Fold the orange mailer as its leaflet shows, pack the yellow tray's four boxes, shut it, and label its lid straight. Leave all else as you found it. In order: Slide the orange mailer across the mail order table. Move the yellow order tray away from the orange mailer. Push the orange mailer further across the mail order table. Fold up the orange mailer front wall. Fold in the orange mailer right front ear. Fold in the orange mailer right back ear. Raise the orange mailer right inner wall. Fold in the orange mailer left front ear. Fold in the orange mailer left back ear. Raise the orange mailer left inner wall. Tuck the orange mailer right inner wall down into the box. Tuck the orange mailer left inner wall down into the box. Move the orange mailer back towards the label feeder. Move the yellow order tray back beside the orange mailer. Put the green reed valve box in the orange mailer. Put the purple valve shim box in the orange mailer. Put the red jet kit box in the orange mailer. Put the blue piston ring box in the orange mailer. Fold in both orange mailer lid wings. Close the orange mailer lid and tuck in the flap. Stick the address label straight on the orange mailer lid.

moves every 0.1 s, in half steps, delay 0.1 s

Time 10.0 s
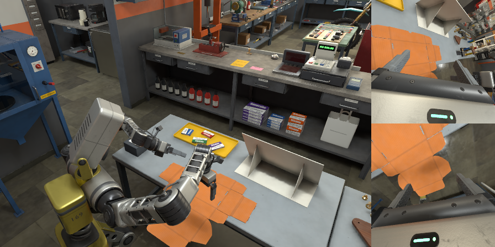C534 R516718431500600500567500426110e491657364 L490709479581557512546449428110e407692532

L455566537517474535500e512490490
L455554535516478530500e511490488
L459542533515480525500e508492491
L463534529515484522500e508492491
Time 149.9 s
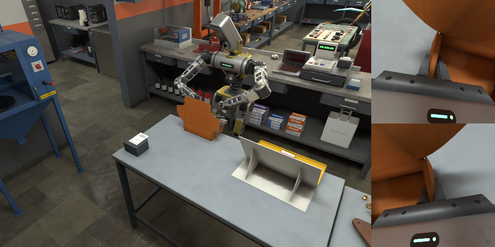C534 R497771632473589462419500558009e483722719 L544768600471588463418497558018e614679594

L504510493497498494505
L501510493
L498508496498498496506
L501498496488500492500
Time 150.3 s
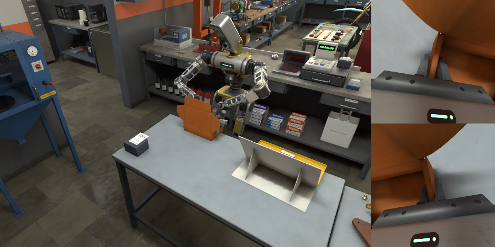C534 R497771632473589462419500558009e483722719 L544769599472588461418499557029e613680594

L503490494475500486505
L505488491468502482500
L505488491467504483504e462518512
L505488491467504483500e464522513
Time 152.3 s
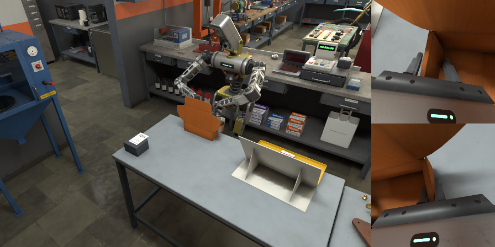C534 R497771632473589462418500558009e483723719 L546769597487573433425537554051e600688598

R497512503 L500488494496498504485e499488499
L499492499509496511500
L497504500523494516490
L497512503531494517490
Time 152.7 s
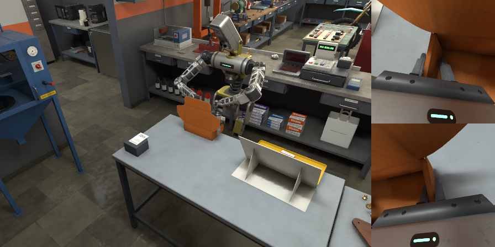C534 R497771632474589462418501558009e483723719 L545767597485576436422530554032e602686597

R500512503 L496514504533496517490
L495514506533498517490
L495516506530498514490
L496520504520498508500
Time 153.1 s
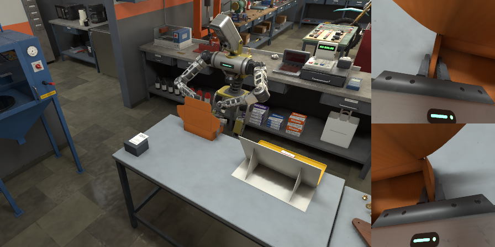C534 R497771632473589462418500558009e483722719 L545769598474586456418505557017e614686595

L497524503
L499520501
hold
hold
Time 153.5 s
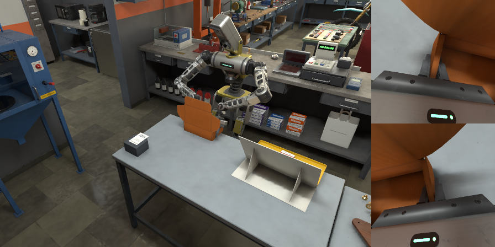C534 R497771632473589462418500558009e483722719 L544771599473588462418499557014e617687594

L500502500e492494500
L501492499499500499495
L501490499
hold
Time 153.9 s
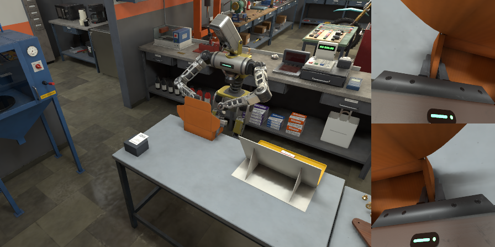C534 R497771632473589462418500558009e483722719 L545770599473589462418500557013e617686594

hold
hold
L499500499499500501495
hold
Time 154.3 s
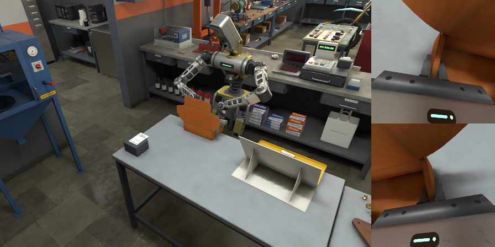C534 R497771632474589462418501557009e483722719 L545769599474589462418500557010e617685594

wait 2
L499500499499498501513
L500498497497498500520
L504494493486500495500
L505490491473502489504
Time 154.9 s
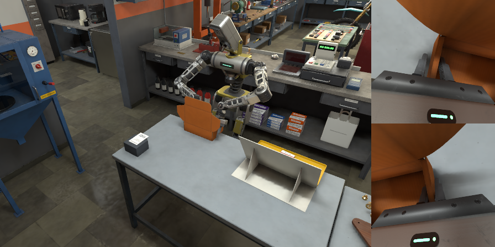C534 R497771632474589462418500557009e483722719 L545769598474588461418501557029e617685594

L505490491467502483500
L504490493465502482505
L505488494465504482500e444500514
L505488494469504483500
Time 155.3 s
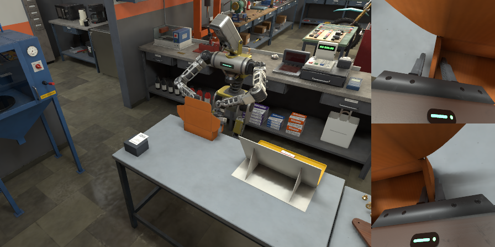C534 R497771632473589462418500557009e483722719 L546767597482579442420523555038e608686596

L504496493483502489500
L505508494493500496500
L505516494
L507524495
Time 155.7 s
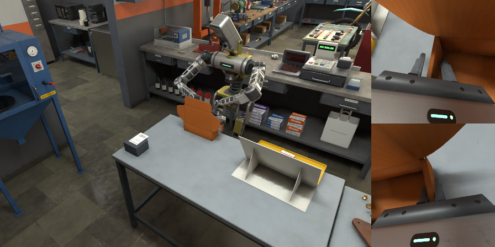C534 R497771632473589462418500558009e483722719 L547765596486571431424537553039e601686598

L507528495
L507534495
L504544496
L503552497
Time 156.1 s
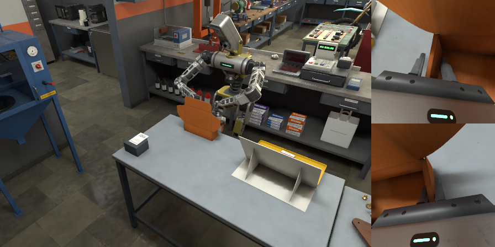C534 R497771632473589462418500558009e483722719 L546767596486571431424537553039e601687598

L504552496
R500512503 L501548496
L503546494
hold
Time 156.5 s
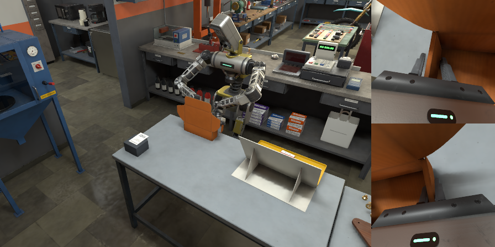C534 R497771632473589462418500558009e483722719 L546769597487573433425537555038e602688598

L501540493492498503510
R499512501 L501524493e488516508
L501508493490496505508e486506506
R499512501 L501496493
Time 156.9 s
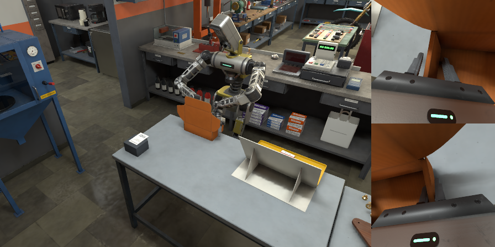C534 R497771632473589462418500558009e483723719 L546769597488575435425537556048e601687598

L500488494492498506488
R499512501 L498494496506496511500
L497506500522494517490
L496512504531494520500
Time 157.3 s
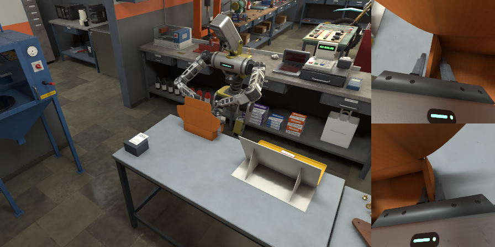C534 R497771632473589462418500558009e483723719 L546767597487573433424536554035e603686597

L497514506535496518490
L493514507533498517489e548492489
L495514506530498514500
L496518504519498509497
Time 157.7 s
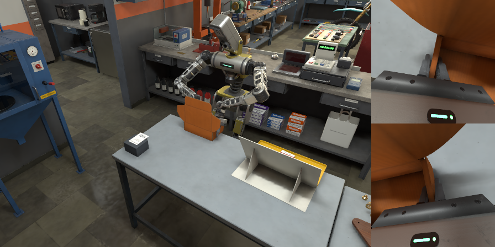C534 R497771632473589462418500557009e483722719 L545769598477586454418508557015e614686595

L499520501507500504500
hold
L501512499
hold
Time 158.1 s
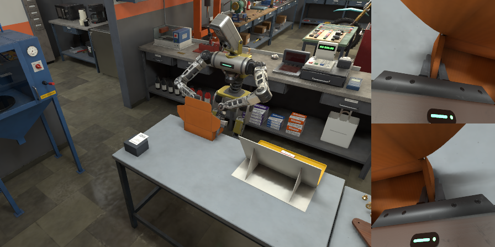C534 R497771632473589462418500557009e483722719 L545771598473588462418499557013e617686594

hold
R499508501499500501495 L501508499497500500487
R499504501499500501495 L500504497
R499504501499498501495
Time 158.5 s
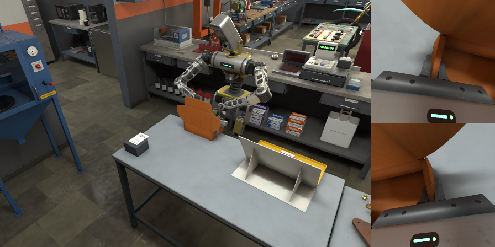C534 R497771632473589462418500558009e483722719 L545771598474589462418500557010e617686594

R497500500 L499500499
R494484497 L493484496
R485466492499500501500 L484466488497500500500
R474462481500502500500 L469462475
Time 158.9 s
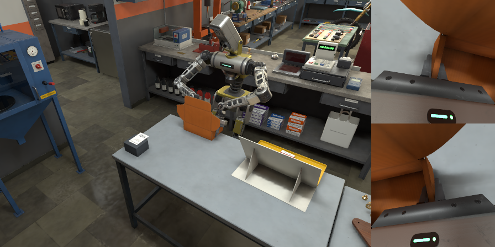C534 R496769632473588461418500557009e482722719 L544769598473588462418500557009e617686594

R462472473 L456472465500502500500e475480501
R456480468500502500500 L450480460500502500500e468482503
R455484467500504500500 L449484458499502499500e462490506
R453490465 L447490457499502499500e464498507
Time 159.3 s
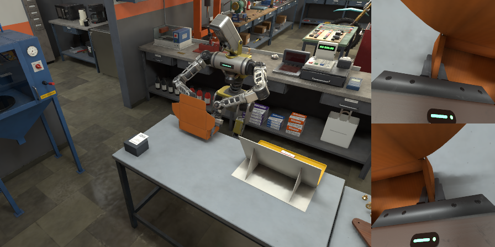C534 R489763627472588462419500559009e481719716 L536763592472588463419499559009e613681594

R453496468500502500500 L450498460500502500500e462502509
R472500480 L469502475
hold
hold
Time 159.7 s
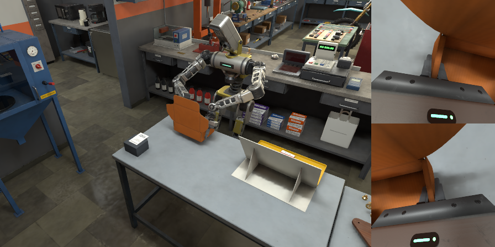C534 R480762620471588463421500561009e481716711 L526762584471589464421500561009e606681596

R501500501
B501500500
B508500500
B520500500
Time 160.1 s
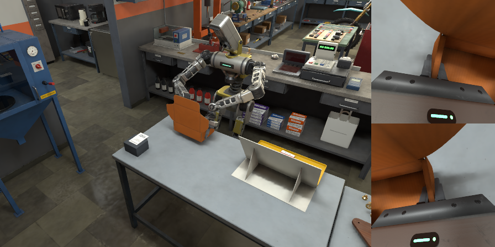C534 R480762620471588463421500561009e481716711 L526762584471588463421500561009e606681596

B534500500
B546500500
B554500500
B559500500
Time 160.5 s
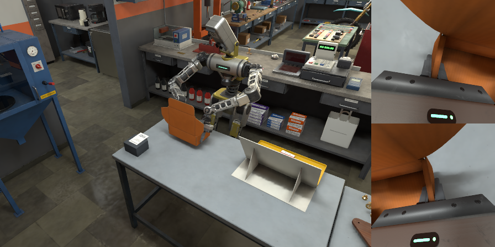C534 R470762607471588463421500561009e472716701 L516762571471588463421500561009e598681585

B559500500
B555500500
B547500500
B537500500
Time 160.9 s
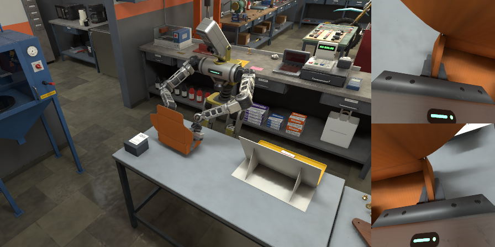C534 R455762589471588463421500561009e456716680 L501762553471589464421500561009e582681565

B524500500
B510500500
hold
hold
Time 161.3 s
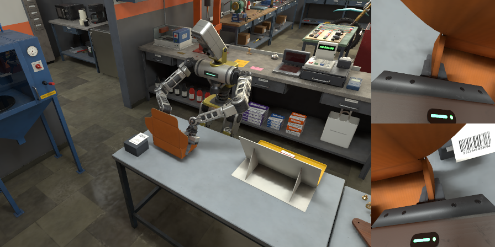C534 R448762580472588463421500561009e449716671 L494762544471589464421500561009e574681556

hold
hold
hold
hold
R501528501500500500500 L500528500
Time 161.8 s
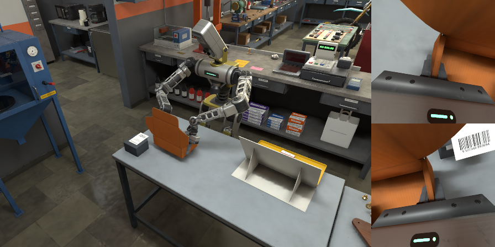C534 R449762580471588463421500561009e449716672 L495762544471588463421500561009e575681556

R501552501 L500554500
R501546501 L500550500
R501526501500498500510 L500528497497498500510
R501512501500498500505 L501512499497498500505
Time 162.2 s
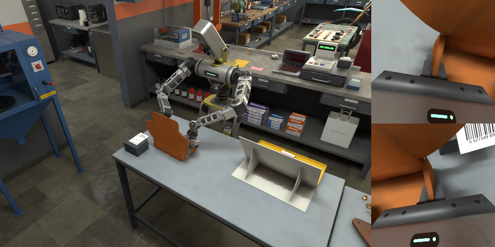C534 R448770581471588463421500561009e451719672 L494770545471589464421499561009e573686557

hold
hold
R501504501499500499514 L500506503500500500514
hold
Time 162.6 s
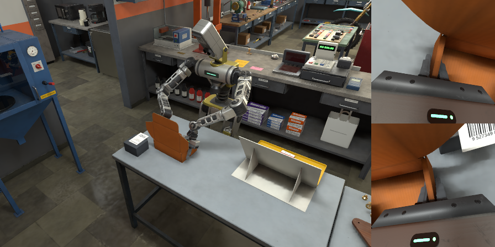C534 R449771581471588463421500561014e452719672 L494771544471588462421500561014e573687557

L500506503500500500500
hold
R501498501 L502500504
R508466512 L508466512
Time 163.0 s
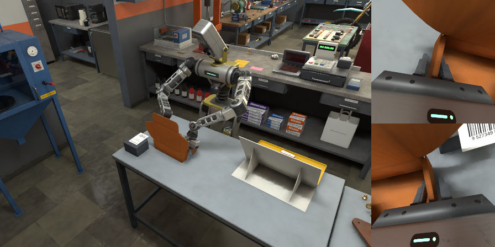C534 R449771581472588463421500561028e451719672 L495771544472588463420500561028e573687557

R514426521499502501500 L515428522500502500500e525454488
R518406525499502501503 L517406526499502501503e528438487
R520410529500502500500 L520410529500502500500
R522420541503502497500 L534420534501502499500
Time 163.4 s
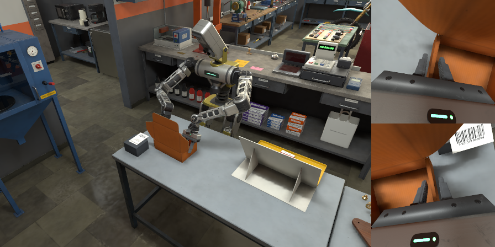C534 R451760584471588463421500561028e448716674 L497760547471588463421500561028e577678555

R527434557506500497500e477476522 L550432540503502497500
R530460576507500495500 L569460546508500494500
R528486591510500492500 L580486549511500491500e554482498
R528498596512500490500 L587498550511500491500e557488500
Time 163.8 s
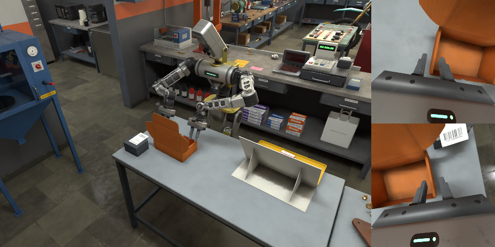C534 R457744597473590465421500562031e443712680 L508744557473590466422500562031e588670554

R528500596512500490500 L587500550511500491500e561494501
R530500598512500492500 L589500551511500491500e564500504
R527500592512500492500 L581500547511500491500e560498506
R515500557 L551500527
